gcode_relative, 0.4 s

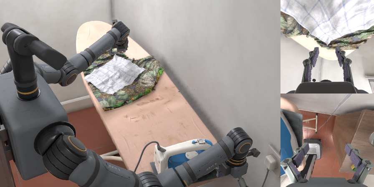R 598 -326 69, 0 0 -100, 0 -100 0, 106. L 627 584 84, 18 54 -82, -97 25 -5, 54. Camera -171 -1077 1342, 37 67 -64, 87 -49 0

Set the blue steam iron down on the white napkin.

T2 G91 G1 X-9.4 Y-72.5 Z6.1 A-11.3 B2.1 C10.5 S53.7
